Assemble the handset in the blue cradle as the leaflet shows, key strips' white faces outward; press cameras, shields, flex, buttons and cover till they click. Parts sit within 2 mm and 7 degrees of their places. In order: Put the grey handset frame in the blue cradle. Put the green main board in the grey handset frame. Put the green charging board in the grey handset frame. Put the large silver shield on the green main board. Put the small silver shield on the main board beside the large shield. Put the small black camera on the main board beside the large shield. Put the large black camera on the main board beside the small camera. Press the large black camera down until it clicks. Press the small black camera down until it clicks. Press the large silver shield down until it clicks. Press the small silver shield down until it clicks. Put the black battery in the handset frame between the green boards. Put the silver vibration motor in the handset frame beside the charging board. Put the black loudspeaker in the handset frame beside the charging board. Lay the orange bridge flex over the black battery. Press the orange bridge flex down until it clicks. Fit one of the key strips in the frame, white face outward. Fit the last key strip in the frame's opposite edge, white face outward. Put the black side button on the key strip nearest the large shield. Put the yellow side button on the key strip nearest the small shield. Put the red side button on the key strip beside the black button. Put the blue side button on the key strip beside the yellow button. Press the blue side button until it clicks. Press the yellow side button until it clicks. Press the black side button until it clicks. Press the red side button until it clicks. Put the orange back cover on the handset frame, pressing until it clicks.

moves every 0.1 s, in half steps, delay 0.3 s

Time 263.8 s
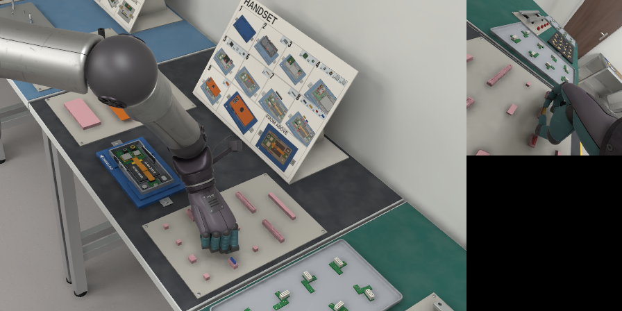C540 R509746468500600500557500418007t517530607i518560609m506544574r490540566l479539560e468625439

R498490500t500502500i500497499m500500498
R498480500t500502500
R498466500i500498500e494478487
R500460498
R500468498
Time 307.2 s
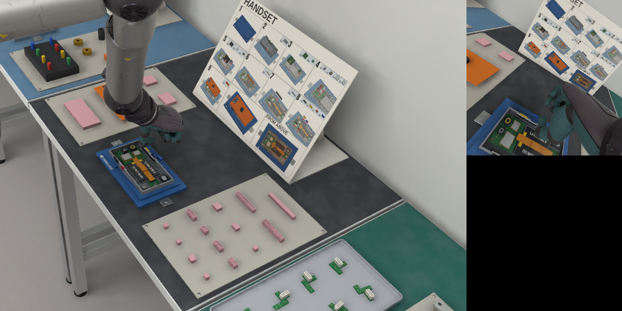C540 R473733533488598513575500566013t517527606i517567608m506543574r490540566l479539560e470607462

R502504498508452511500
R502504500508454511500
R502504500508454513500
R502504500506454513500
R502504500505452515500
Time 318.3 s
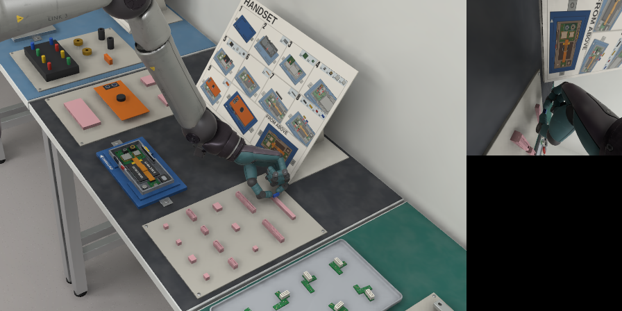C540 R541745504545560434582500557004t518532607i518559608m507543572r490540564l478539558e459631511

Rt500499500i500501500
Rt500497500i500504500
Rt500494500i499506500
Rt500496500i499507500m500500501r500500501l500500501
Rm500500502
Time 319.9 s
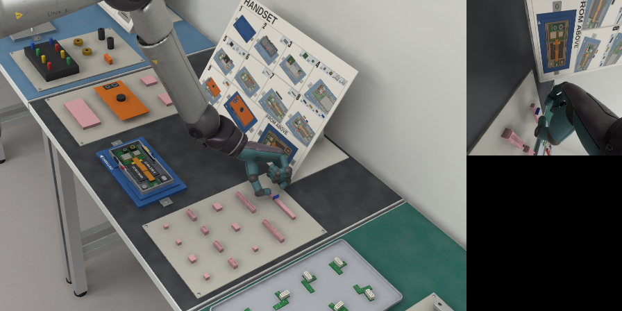C540 R541742505541570441582500557013t518527606i517567608m506543574r490540566l479539559e462622506

R499490494539500526500
R501490494539500526500
R501492494539500528500
R503490495539500528500
R503492495539500526500
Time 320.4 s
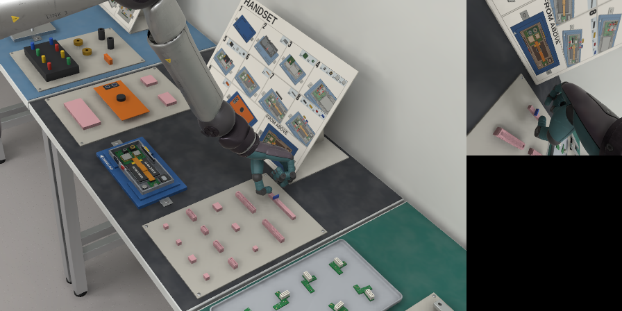C540 R541741505526589462582500557013t518527606i517567608m506543574r490540566l479539559e468615488

R503492495539500526500
R503494493536500522500
R501494496530500519500
R499494496523500514500
R498496498516500510500
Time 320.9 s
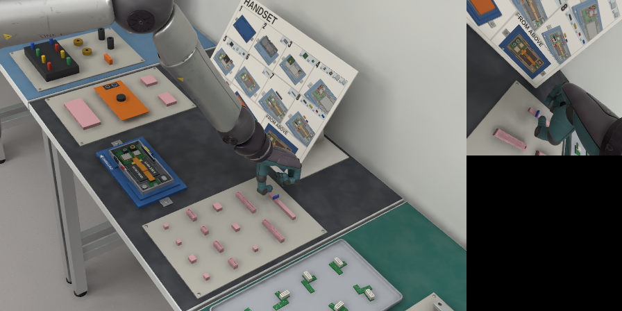C540 R541740505508599487582500557013t518527606i517567608m506543574r490540566l479539559e472617466

hold
hold
hold
hold
R498514500500504500500
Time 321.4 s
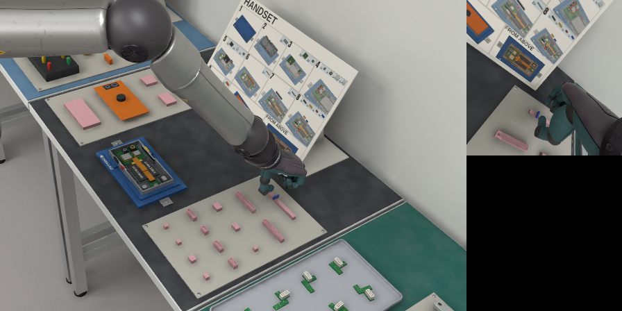C540 R541740505500600500582500557013t518527606i517567608m506543574r490540566l479539559e472620458

R498528500500508500500
R498536502
R498532502500506500500
R498520500
hold
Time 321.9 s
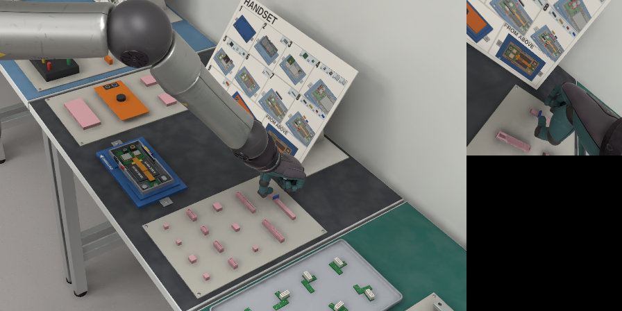C540 R541743505500600501584500554013t518527606i517567608m506543574r490540566l479539559e472622459

hold
hold
Rt500505500i501494500
hold
Ri501494500
Rt500502500i500494500
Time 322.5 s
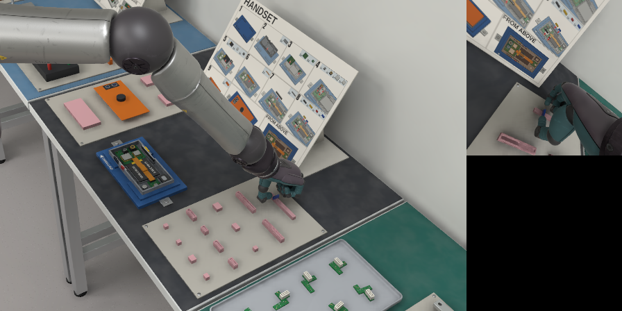C540 R541746505500600501585500553012t518528607i517566608m506543574r490540566l479539559e472625459

Ri500494500
Rt500502500i501494500
Rt500499499i500499499r500500499
Ri500500498m500500499l500500499
Rr500500498
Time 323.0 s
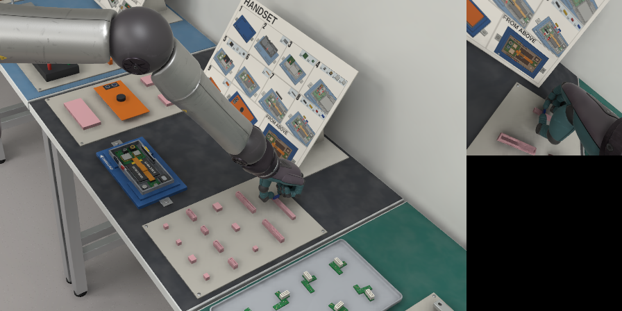C540 R541746505500600501585500553004t517531607i518557609m507543574r490540566l479539559e472625459

Rt500502499i500498499m500500498l500500499
R498494500l500500499
R498486500t500502500
R498474500
R498462500
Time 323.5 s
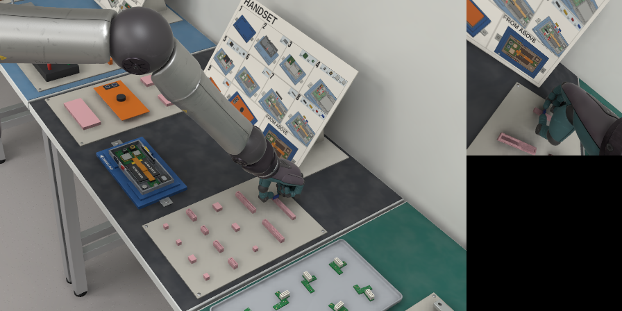C540 R541746505499600501585500553005t517531606i518558608m507543572r490540564l479539558e472625459

R498462500
R498474500
hold
hold
hold
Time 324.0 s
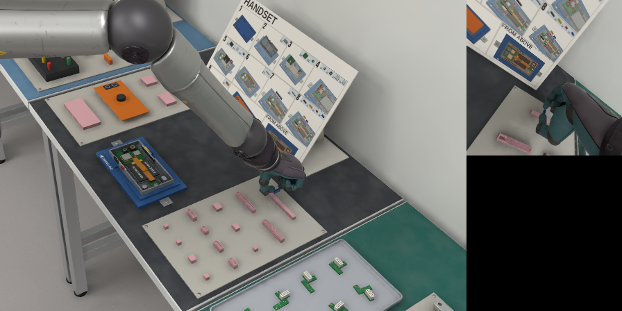C540 R541740505500600501585500553004t518531607i518558608m507543572r490540564l479539558e472619460

R484494503500508498500
R467492510500518498500
R446488519501530496500
R433486525501540496500e494460523
R423486527501546494500
R419486528501548494500
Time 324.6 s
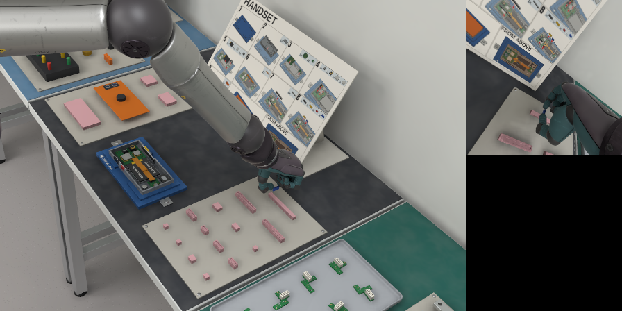C540 R539739506500600501587499549004t518531607i518558608m507543572r490540564l479539558e471616461

R417490528499550494500
R417492528499550496500
R416494530499550496500
R416494528499548494500e498500547
R416496528499548494500e498508549
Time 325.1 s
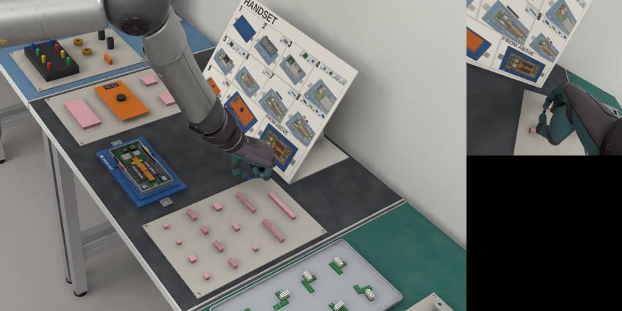C540 R524737512505600501598495518004t518531607i518558608m507543572r490540564l479539558e470610467

R417498528499548494500
R418500530497550494500
R418500530497550494500
R418500530497550494500
R418502530497550496500
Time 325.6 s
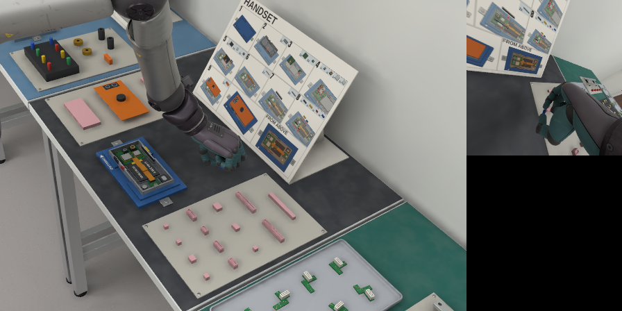C540 R508736518509600499598491484004t518531607i518558608m507543572r490540564l479539558e470611477

R418504530497550496500
R420504530497550496500
R420506530495548495500e489548557
R420508530495548495500e487548555
R420512530495548497500
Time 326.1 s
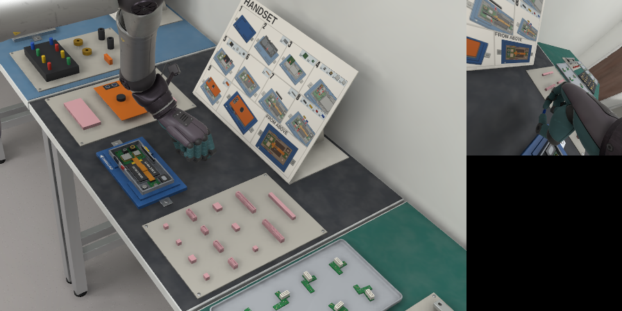C540 R493736523511599495588488454004t518531607i518558608m507543572r490540564l479539558e468615488

R424512529495546497500
R437510525495540497500
R452508516498530498500
R471506509498518498500
R484502503
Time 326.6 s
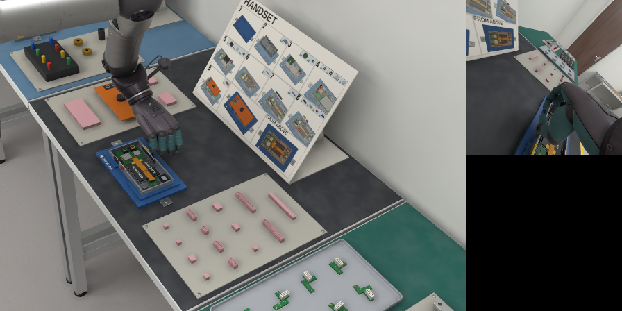C540 R476738530511599488565483426004t518531607i518558608m507543572r490540564l479539558e465626501

R494500499500504500500
hold
hold
hold
hold
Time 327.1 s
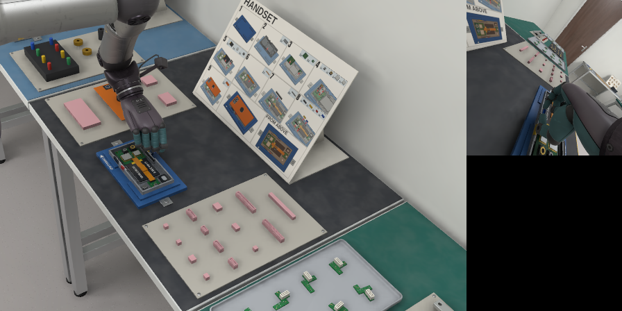C540 R471739531511598485557482420004t518531607i518558608m507543572r490540564l479539558e464629504

R502500498
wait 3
R502504498
R502510498
R502514498
R500514498
R500510498
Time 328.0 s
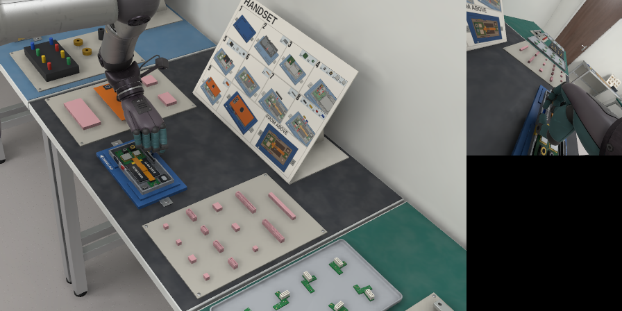C540 R471740531510598485556482419004t518531607i518558608m507543572r490540564l479539558e464629503

R498508498
R498504500
R496502501502500502500
R498502498511500506500
R499504496518500513500
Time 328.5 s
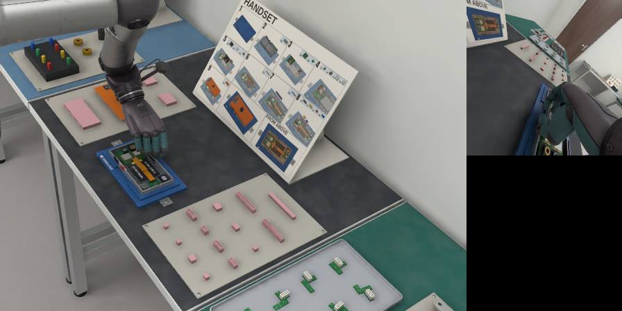C540 R471743531510598485556482419004t518531607i518558608m507543572r490540564l479539558e463631504

R503506493523500516500
R503506491523500516500
R501504494
Ri500498500
Rt500500499i500499500
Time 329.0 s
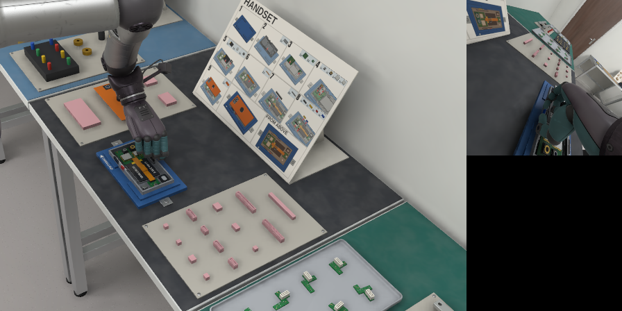C540 R471744532503600496557495418004t518531607i518558608m507543572r490540564l479539558e466629497

Rt500498500i499505500
Rt500496501i499507500
Rt500499501m500500501r500500501l500500501
Rm500500502
Rt500501500r500500501
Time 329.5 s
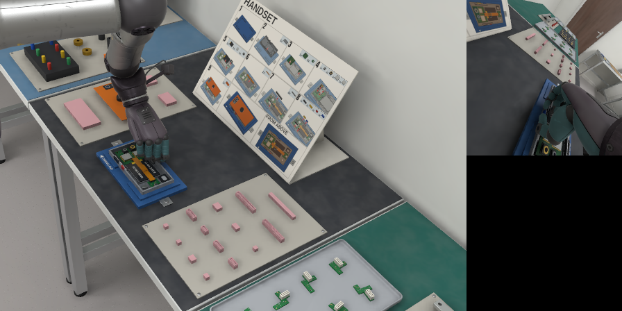C540 R471744531500600500557499418007t518530607i518561608m507543572r490540564l479539558e467628495

R500494498
R500488498
R500474498
R498462498i500500499r500500501
R498456498l500500501
R500458498m500501501
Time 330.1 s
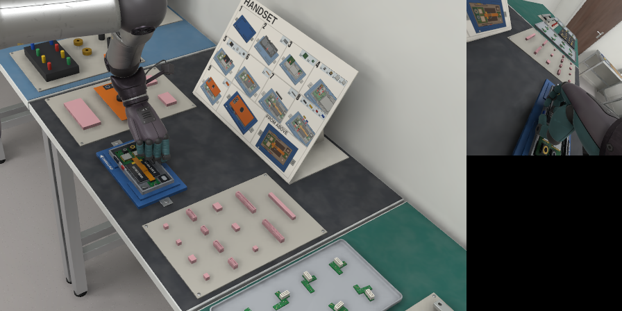C540 R471743531500600499557499418008t518530607i518564608m507543573r490540565l478539559e467627495

R500470498e504482485
R500482498
hold
hold
hold
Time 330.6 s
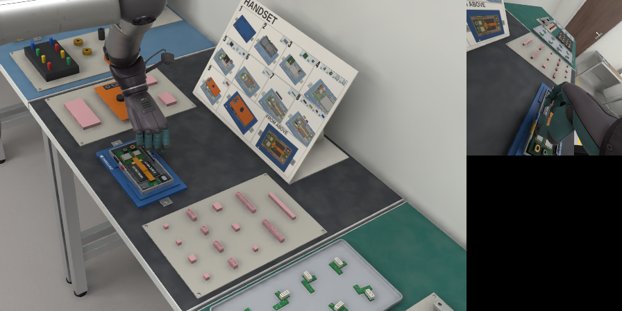C540 R471736531500600500557500418009t518530607i518564608m507544574r490540566l478539560e468622492

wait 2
Rt504502500i500503502m499500501
Rt524514502i498521509m499502517r500499505l501500501
Rt541531495i501551507m497527544r498509535l500500516
Rt542546482i506563494m497579543r494552553l492522540
Rt521553470i510553481m499598513r492596529l482564536
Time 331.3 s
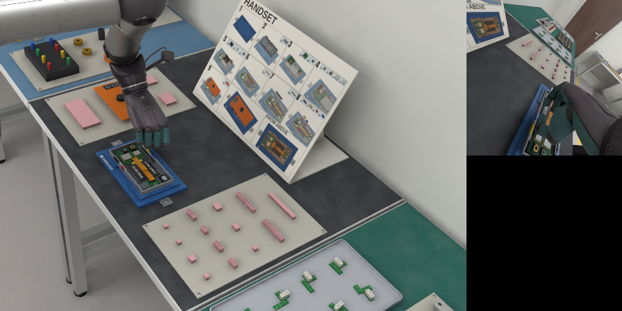C540 R471735531500600499557499418008t526534608i517571612m506543579r490540567l479539560e468622492

Rt497545470i508528482m501578481r495587499l478579506
Rt490526481i504511489r499547482l487556486
Rt493510491i501500500m501509491l497521487
Rt498493505i494478519m500482512r500494504l500503498
Rt494477513i491444530m499428519r502456516l502483511
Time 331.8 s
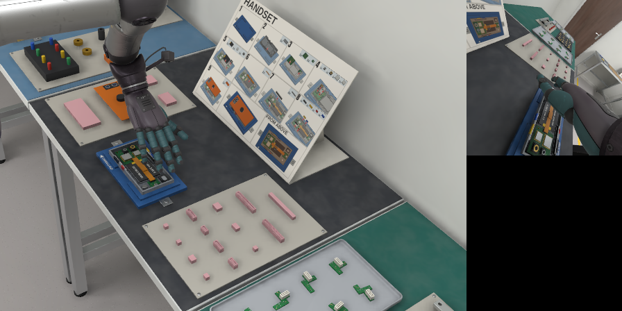C540 R471735531500600499557499418032t564598577i526641599m504647608r483633609l459609596e468622492

Rt483464514i492419522m501401486r505414496l512441510
Rt471457502i498431506m503422456r506417459l518424479
Rt472465495i501461497m503467455r505453447l515445460
Rt481477496l509481466
Rt491492496i500495499m500499494
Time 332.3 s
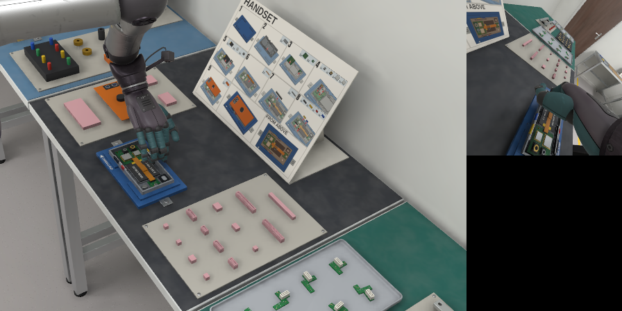C540 R471735531500600500557499418000t542567587i516563628m505550597r488551600l469557597e468622492

Rt497498498i500498499m500499498l501500495
R498500498498500498500t499499498i500498499l500501496
R496500501493500495500t498498498m500500499
R494502503484500489500t498499499i500498500l500500499
R493502505477500482500i500498500
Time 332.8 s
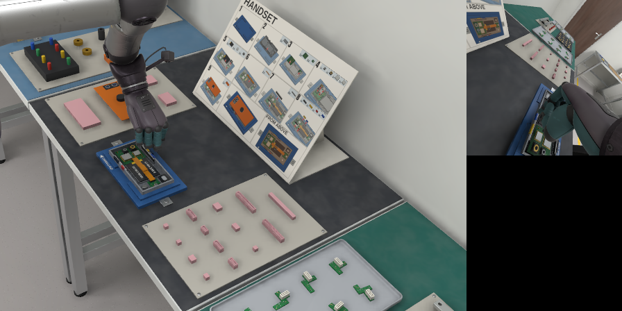C540 R471735531500600499557499418000t523545582i517548624m506543575r490540566l478539561e468622492

R489504506470500477500i500499500
R489504506465500475500i500501500
R487506506465500475500
R488506504465500475500
R488506504470500479500i500502501
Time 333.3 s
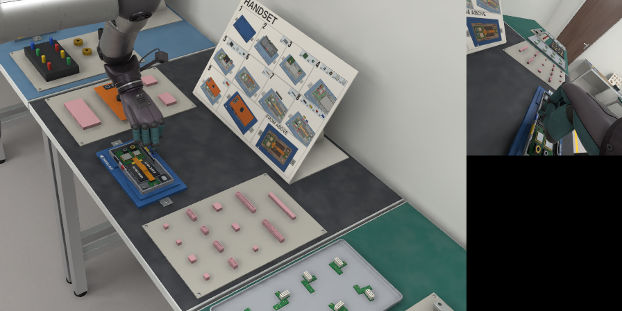C540 R470736532512598484556480420000t521544580i517547624m506544574r490540566l478539560e463627504

R492504501475500482500i500502501
R494506501484500489500e467524546
R498512498491500493500e473514535
R500518498e478512528
R500522498
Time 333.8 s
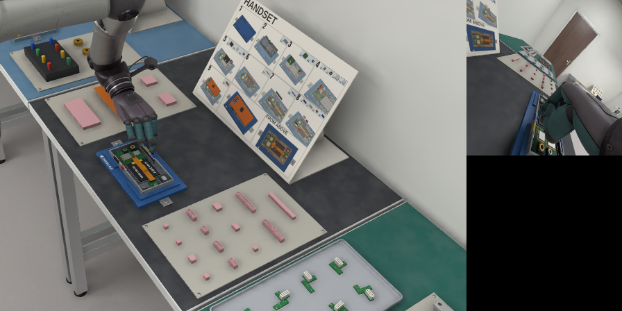C540 R468737532525590464552457426000t521544580i518548625m506544574r490540566l478539560e455634517

R500522498
R500522498
R498520498
R499524496
R499526496i500498499
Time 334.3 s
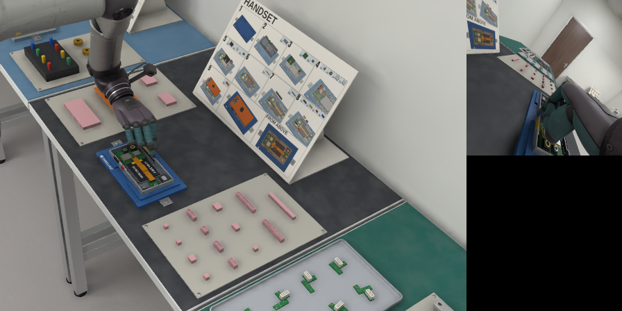C540 R469741532526589463551454427000t521544580i518549625m506544574r490540566l478539560e452637521

hold
R499518492
R499504492i500497499
R501492492i500495499
R499484492i501494498
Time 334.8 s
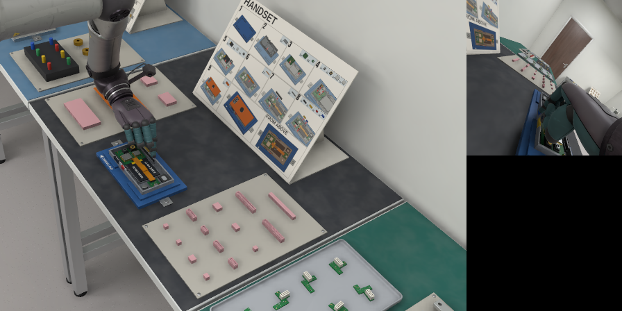C540 R468741533528588462550453427000t521544580i516553626m506544574r490540566l478539560e452638522

R499478492
R499476496i500496499
R494478503i500501500
R487486516
R480494526i499503501
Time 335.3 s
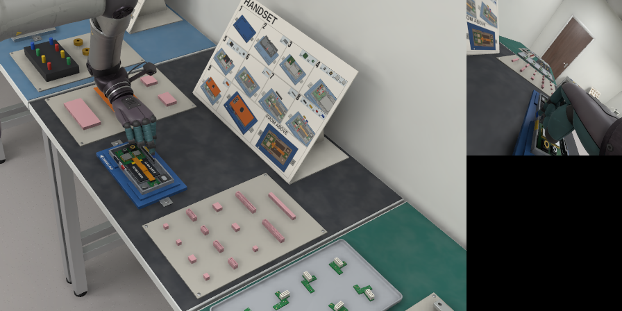C540 R468739532526589463551455427000t521544580i518545623m506544574r490540566l478539560e453635520

R477498532i500500501
R482504525
R488510514i500501500
R495518505
R498522500i500502501
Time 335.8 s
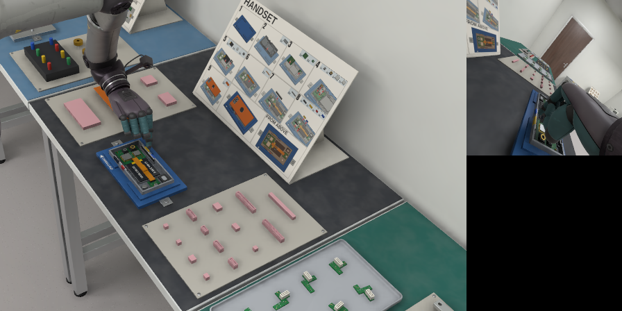C540 R465737537526589463551455427000t521544580i518546624m506544574r490540566l478539560e451635523

R498522498
R500522498
R500520498i499501500
R499524496i499501500
R499526494
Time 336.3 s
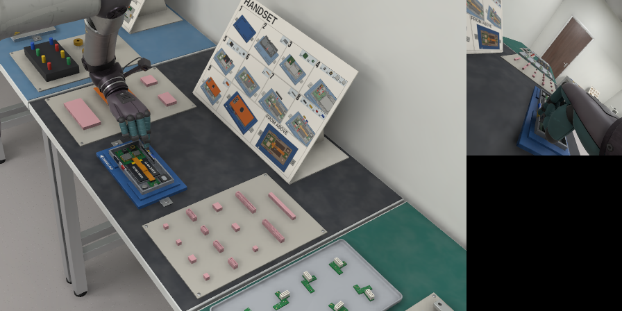C540 R465741538526589463551455427000t521544580i518547624m506544574r490540566l478539560e449638524

hold
R499518492
R501504492
R501494492i500499500
R501484492
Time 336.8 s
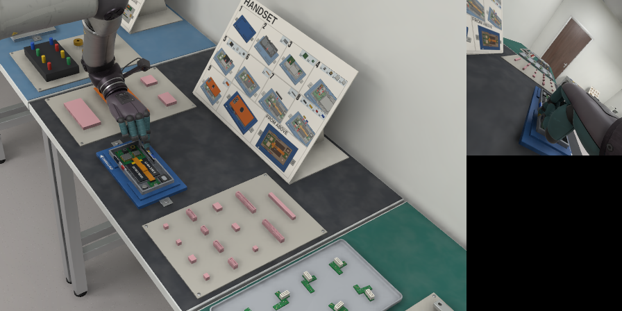C540 R464741539527589463550454427000t521544580i517549625m506544574r490540566l478539560e448639525

R499478494
R499476496
R499480496
R500488498
hold
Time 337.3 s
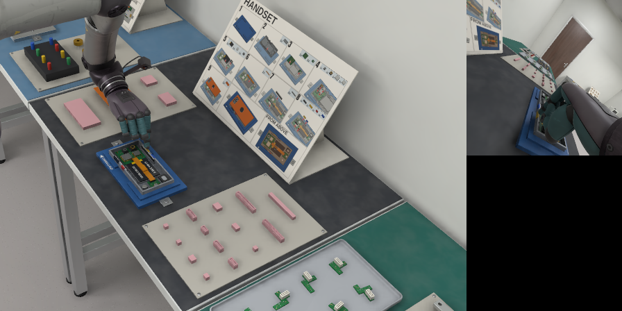C540 R465738538526589463551455427000t521544580i517548625m506544574r490540566l478539560e450636524

hold
hold
R481498485
R461498472
R434498458e491482510
R420498448e488482514
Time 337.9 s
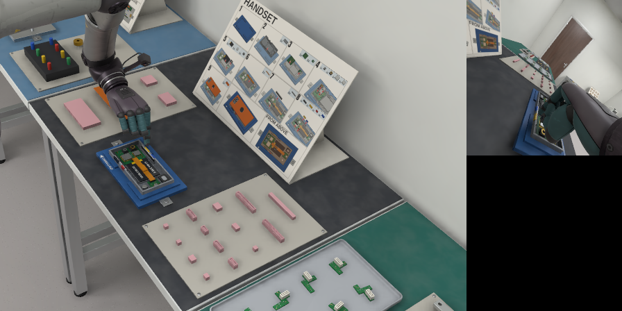C540 R465737538526589463551455427000t521544580i517548625m506544574r490540566l478539560e450635524

R423500450e483486519
R436502458e491494510
R461506474
R479514485
R493520493
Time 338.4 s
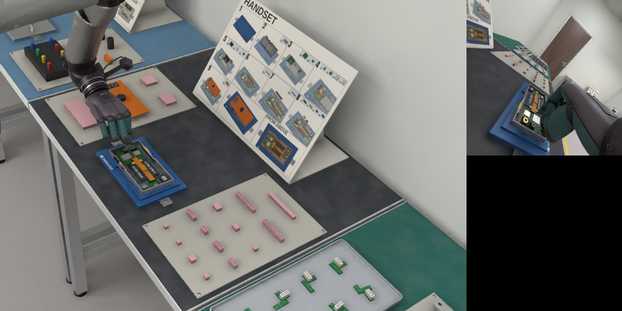C540 R452737530526589463551455427000t521544580i517548625m506544574r490540566l478539560e448632526

R497522496
R500524498
R500522498
R500522498
R499526496i500498499
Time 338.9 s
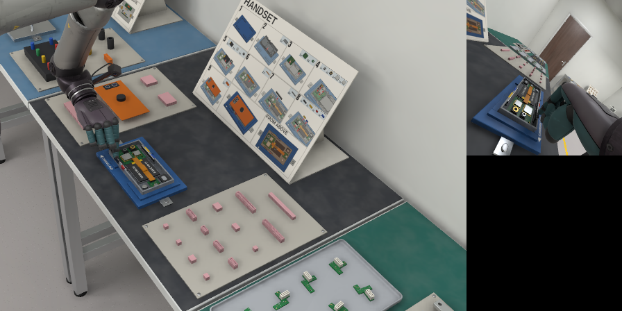C540 R448740528526589463551455427000t521544580i517548625m506544574r490540566l478539560e447635527

hold
R501522494
R503510491i501496499
R503498491i501495499
R503488491i501494498
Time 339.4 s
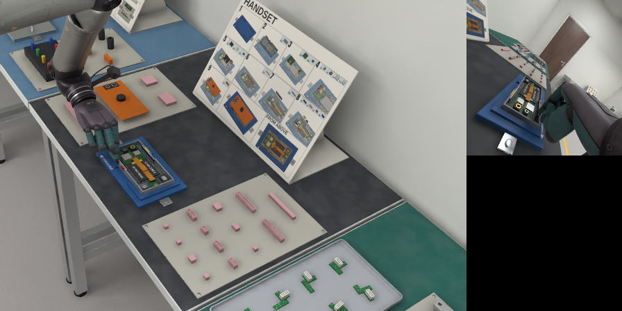C540 R448741529527589462551454427000t521544580i516553626m506544574r490540566l478539560e446636527

R503480493i501493498
R501476496i501495498
R501476496i500499500
R507484483i500502501
R517492471i499504501
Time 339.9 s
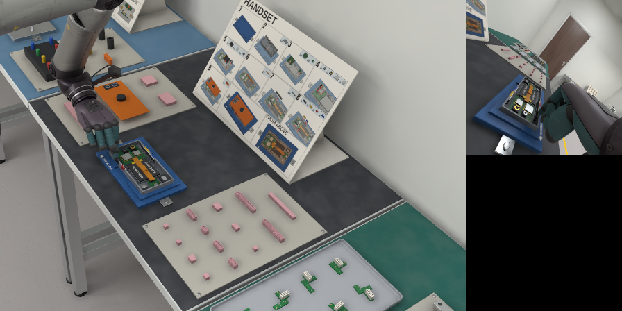C540 R448740528526589463551455427000t521544580i518545624m506544574r490540566l478539560e448633526

R524496462
R526500461
R517506471
R509514482i500502501
R503520491
